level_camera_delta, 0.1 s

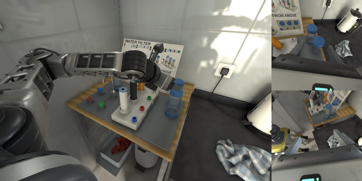R 371 130 51, -58 60 56, 65 -7 76, 110. L 131 247 394, 64 59 48, 60 0 -80, 78. Base. Head 41 35. Camera 1306, 0 58 82, 100 0 0

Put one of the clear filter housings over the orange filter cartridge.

R500500500 L518516500500497499500 B500500500
